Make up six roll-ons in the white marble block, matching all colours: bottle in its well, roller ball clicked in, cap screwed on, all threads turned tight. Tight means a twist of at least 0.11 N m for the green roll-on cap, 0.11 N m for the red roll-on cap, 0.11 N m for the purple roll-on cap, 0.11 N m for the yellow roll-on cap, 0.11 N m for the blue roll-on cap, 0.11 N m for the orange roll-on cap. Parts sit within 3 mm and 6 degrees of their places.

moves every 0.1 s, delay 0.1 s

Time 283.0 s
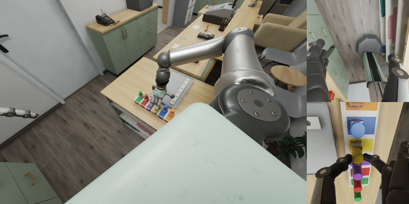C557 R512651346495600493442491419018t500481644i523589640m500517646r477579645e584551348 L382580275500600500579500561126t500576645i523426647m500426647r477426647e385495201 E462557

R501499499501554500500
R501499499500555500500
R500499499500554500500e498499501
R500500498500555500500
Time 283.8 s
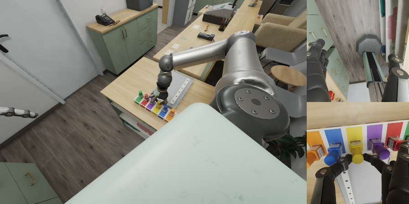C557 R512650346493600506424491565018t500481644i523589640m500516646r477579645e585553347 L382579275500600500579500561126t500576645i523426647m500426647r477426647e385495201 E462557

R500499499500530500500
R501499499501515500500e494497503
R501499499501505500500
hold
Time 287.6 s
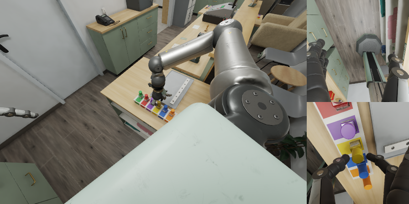C557 R512650346506600507564491576035t500473645i523600631m500525647r477598633e572547352 L382580275500600500579500561126t500576645i523426647m500426647r477426647e385495201 E462557

R500499499500471500500
R501499498500485500500
R500499499500495500500
hold
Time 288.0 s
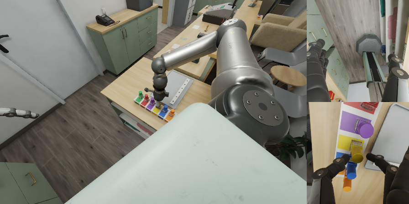C557 R512651346502600509523491597035t500473645i523600631m500525647r477598633e575546351 L382580275500600500579500561126t500576645i523426647m500426647r477426647e385495201 E462557

hold
R500500498t500502500i500502498m500498500
Rt500505500m500495500
hold
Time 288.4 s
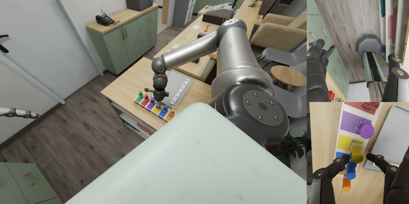C557 R512651346502600509522491597034t500473645i523600631m500525647r477598633e575546351 L382580275500600500579500561126t500576645i523426647m500426647r477426647e385495201 E462557

Rt500505500m500495500
Rt500505500m500495500
R500500499500502500500t500505500m500495500
R500500499500511500500t500501500m500495500
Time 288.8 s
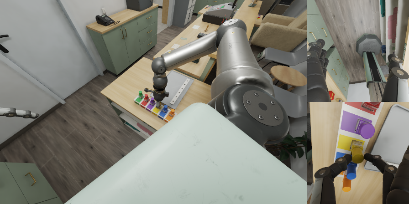C557 R512651346502600509522491597024t500478645i523600632m500520647r477598633e575546351 L382580275500600500579500561126t500576645i523426647m500426647r477426647e385495201 E462557

R501500500500522500500t500505498i500502498m500491497r500504497
R501500500500537500500t500511495i500499501m500482492r500501499
R500501499500549500500t500518493i500496503m500475488r500497502
R500500500501553500500t500517493i500494505m500477489r500493505e490501502
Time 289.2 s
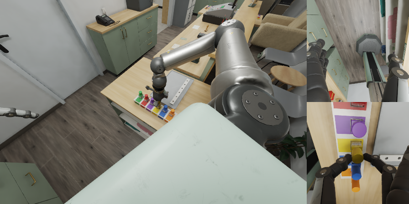C557 R512651346505600507553491584020t500480645i523599632m500517646r477600632e573547352 L382580275500600500579500561126t500576645i523426647m500426647r477426647e385495201 E462557

R500499500501554499500i500493505m500476489r500494505
R500500500500553499500i500493505r500493505
R501500499500554500500r500493504
R501499499500555500500i500494504r500494504e502502499 Le501500502
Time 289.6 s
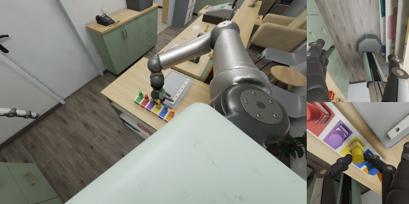C557 R512652346509600501598491519018t500481644i523592638m500517646r477593637e571548353 L382580275500600500579500561126t500576645i523426647m500426647r477426647e385495201 E462557

R501500499500553500500r500494504
R501500500501554499500r500493504
R501499500500555499500r500496502
R501499499500555500500
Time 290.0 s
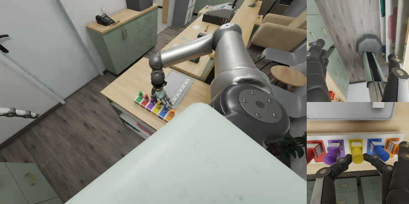C557 R512651346507600495581491441018t500481644i523586642m500517646r477585642e573550352 L382580275500600500579500561126t500576645i523426647m500426647r477426647e385495201 E462557

R501500499500553500500r500498501e510502497
R501500499500553500500
R501499499500553499500
R501499499500547499500
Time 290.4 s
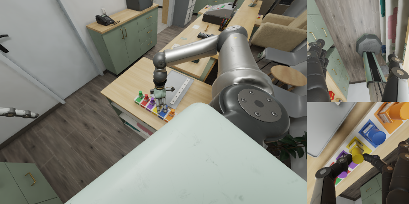C557 R512651346500600491511491401018t500481644i523586642m500517646r477582644e579551350 L382580275500600500579500561126t500576645i523426647m500426647r477426647e385495201 E462557

R501500499500540500500
R501499498500533500500
R501499498500528500500e505498498
R500500498500526500500
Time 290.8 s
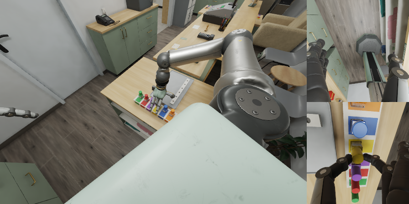C557 R512651346495600492450491414018t500481644i523586642m500517646r477581644e584553348 L382580275500600500579500561126t500576645i523426647m500426647r477426647e385495201 E462557

R500499499500525500500
R500499499500524500500
R500500499500525500500
R501499498500525500500
